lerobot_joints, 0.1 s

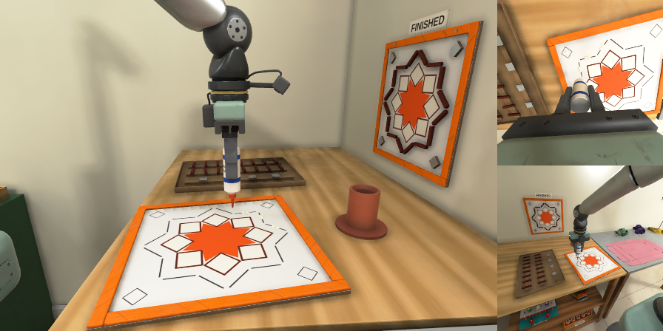R joints -39 26 -12 100 7 54 25, 485 256 873, 0 0 -100, 0 -100 0, 29. Torso joints 402. Base. Camera 492 -230 1024, 5 96 -29, 100 -5 -1
{"j1.pos": -39.2, "j2.pos": 26.3, "j3.pos": -12.0, "j4.pos": 100.4, "j5.pos": 6.6, "j6.pos": 53.8, "j7.pos": 24.5, "grip.pos": 27, "t1.pos": 402.5, "forward.pos": 0.0, "left.pos": 0.0, "turn_left.pos": 0.0}

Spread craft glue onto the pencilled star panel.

{"j1.pos": -40.7, "j2.pos": 25.6, "j3.pos": -11.7, "j4.pos": 102.4, "j5.pos": 6.4, "j6.pos": 52.5, "j7.pos": 26.1, "grip.pos": 24, "t1.pos": 402.5, "forward.pos": 0.0, "left.pos": -0.2, "turn_left.pos": 0.0}
